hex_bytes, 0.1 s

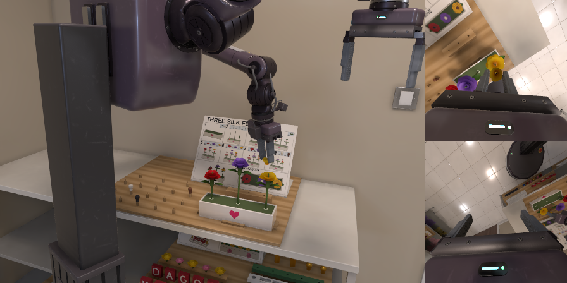R 313 64 660, 0 100 0, -70 0 71, 110. L 184 364 1040, 17 98 8, 51 -2 -86, 29. Base. Camera 622, 1 29 96, 100 -3 0

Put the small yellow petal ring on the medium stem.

8008008008008008000008007E77FF800800800BD2800800800
